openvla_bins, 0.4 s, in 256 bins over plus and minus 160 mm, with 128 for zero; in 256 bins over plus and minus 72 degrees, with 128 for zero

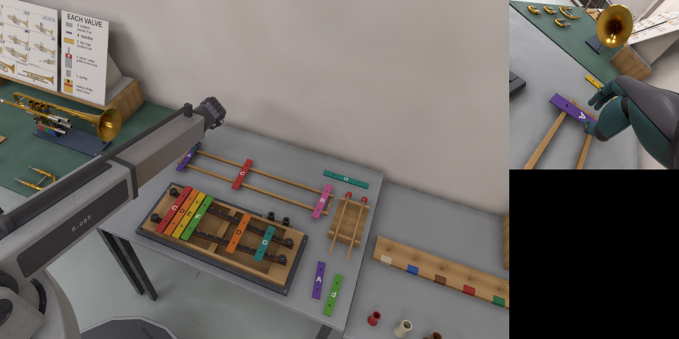R -241 -79 1297, 0 65 76, -92 -31 26, 28, tips 15 26 122, 23 69 123, 6 69 123, -9 31 78, -18 32 70. Base. Camera 1000, 1 -65 -76

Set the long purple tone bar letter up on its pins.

126 142 145 129 128 128 78 128 128 128 128 128 128 128 128 128 128 128 128 128 128 128 128 128 128
